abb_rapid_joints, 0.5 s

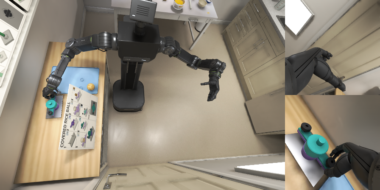R joints -34 51 33 95 27 -66 61, 310 -646 76, -1 1 -100, 37 -93 -1, 40, tips 12 13 105, 20 66 105, 5 66 105, -8 34 55, -18 33 50. L joints 2 58 44 120 92 -62 88, 450 368 523, 48 -88 -2, -86 -47 20, 81, tips 13 10 103, 18 -89 104, 3 -89 105, -11 -90 102, -24 -88 86. Torso joints 842. Base. Camera 730 -113 1161, -37 16 -92, 5 99 15
T_ROB_R: MoveAbsJ [-33.9,51.3,32.8,95.0,26.6,-65.6,60.8], vmax, fine, tool0;
T_ROB_R: g_MoveTo 40.4;
T_ROB_R: Set_thumb [12.4,12.8,104.7];
T_ROB_R: Set_index [19.7,65.8,105.4];
T_ROB_R: Set_middle [4.9,65.9,104.8];
T_ROB_R: Set_ring [-8.3,33.7,55.3];
T_ROB_R: Set_little [-17.6,32.9,49.6];
T_ROB_L: MoveAbsJ [1.7,57.8,44.4,120.5,92.3,-62.0,88.2], vmax, fine, tool0;
T_ROB_L: g_MoveTo 80.6;
T_ROB_L: Set_thumb [12.6,10.3,103.3];
T_ROB_L: Set_index [17.8,-89.0,104.3];
T_ROB_L: Set_middle [3.3,-89.5,105.3];
T_ROB_L: Set_ring [-10.6,-90.1,102.1];
T_ROB_L: Set_little [-23.7,-87.9,85.8];
Set_torso [842.4];
Set_base [0.0,0.0,0.0];

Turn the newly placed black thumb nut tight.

T_ROB_R: MoveAbsJ [-48.4,56.3,38.9,90.4,54.1,-41.4,22.3], vmax, fine, tool0;
T_ROB_R: g_MoveTo 40.3;
T_ROB_R: Set_thumb [11.8,12.9,104.7];
T_ROB_R: Set_index [19.7,65.7,105.4];
T_ROB_R: Set_middle [5.0,66.0,104.8];
T_ROB_R: Set_ring [-7.9,33.4,55.3];
T_ROB_R: Set_little [-17.4,32.9,49.6];
T_ROB_L: MoveAbsJ [1.6,57.6,44.4,120.5,92.2,-62.1,88.1], vmax, fine, tool0;
Set_torso [843.5];
Set_base [-0.1,0.0,0.0];
